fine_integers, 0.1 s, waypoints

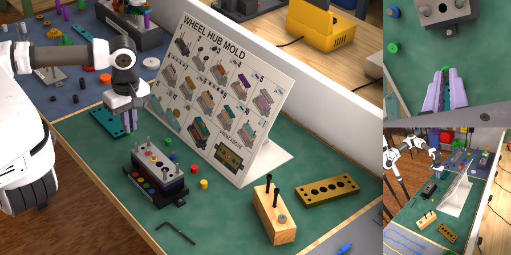R 596 220 956, 0 0 -100, -100 1 0, 9. Base. Camera 55 -748 1861, 47 61 -64, 79 -61 0
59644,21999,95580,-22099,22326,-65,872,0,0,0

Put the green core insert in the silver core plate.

59065,16894,100964,-22113,22318,125,8,0,-24,-3
